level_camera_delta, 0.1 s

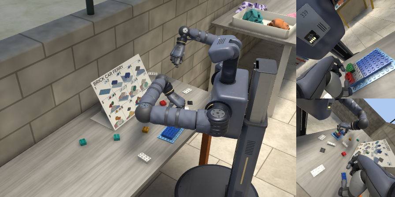R 198 1014 1817, 0 100 0, -43 0 -90, 21, tips 17 22 106, 17 72 108, 7 44 74, -10 40 66, -21 39 60. L 160 1115 1428, 2 100 -1, -86 2 50, 15, tips 17 -26 106, 17 -68 108, 6 -43 74, -10 -40 66, -21 -39 59. Base. Camera 1177, 0 57 82, 100 0 0

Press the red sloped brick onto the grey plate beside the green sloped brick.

R500500500t500500500i500500500m500500500r500500500l500500500 L500503500500500500487t501492500i501511500m500500499r500500500l501500499 B500500500
